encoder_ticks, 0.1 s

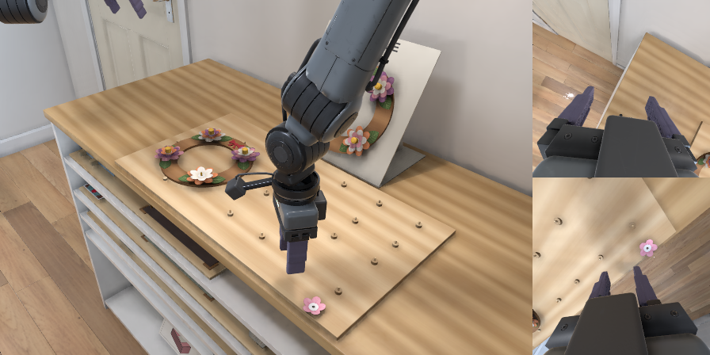R joints -44 81 -55 109 10 -25 131, -32 -446 75, 0 0 -100, -77 -63 0, 44. L joints 5 2 29 99 -53 -75 25, 508 380 222, 45 0 -89, 0 -100 0, 94. Torso joints 788. Base. Camera -539 -684 612, 72 40 -57, 49 -87 0
1547,2965,1423,3283,2163,1764,3537,44,2107,2070,2382,3173,1450,1197,2328,94,788,0,0,2048

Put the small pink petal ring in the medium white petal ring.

1526,2973,1411,3224,2193,1832,3545,44,2107,2071,2381,3173,1451,1197,2328,94,787,0,0,2048
